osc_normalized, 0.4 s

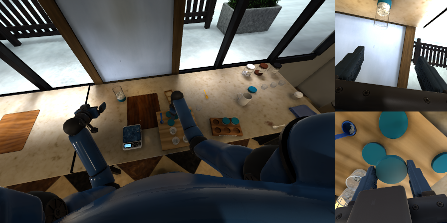R 558 -156 93, 0 -1 -100, 71 -71 1, 57. L 576 330 312, 85 0 -53, 0 100 0, 94. Base. Head -10 57. Camera 99 -12 894, 53 -10 -84, -18 -98 0

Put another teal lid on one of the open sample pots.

[-0.409, 0.293, 0.001, 0.000, 0.000, 0.000, -0.01, 0.000, 0.000, 0.000, 0.000, 0.000, 0.000, -1.00, 0.000, 0.000, 0.000, 0.000, 0.000]
